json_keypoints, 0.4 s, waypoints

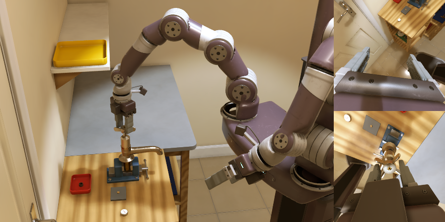R 411 -429 1020, 0 0 -100, 33 -94 0, 48. L 321 117 1150, 46 -49 -74, -89 -29 -36, 94. Base. Camera 809 804 1871, -36 -77 -52, -91 42 0
{"right": {"points": [411.5, -428.7, 1140.3, 400.1, -396.9, 1020.3, 422.5, -460.8, 1020.3]}, "left": {"points": [265.8, 175.8, 1239.3, 270.6, 101.1, 1129.6, 371.7, 133.6, 1171.0]}, "base": [0.0, 0.0, 0.000]}

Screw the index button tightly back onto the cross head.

{"right": {"points": [406.9, -402.5, 1180.6, 408.3, -379.2, 1058.2, 432.5, -442.1, 1065.2]}, "left": {"points": [265.4, 176.1, 1239.3, 270.2, 101.2, 1129.6, 371.3, 133.8, 1171.1]}, "base": [-0.2, -0.2, 0.000]}
